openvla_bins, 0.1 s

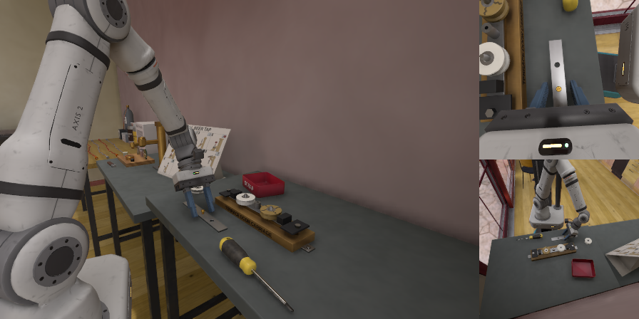R -105 146 676, 30 94 -18, -80 14 -58, 44. Camera 1170, 0 -97 -24

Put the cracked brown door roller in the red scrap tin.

131 119 125 128 124 127 101
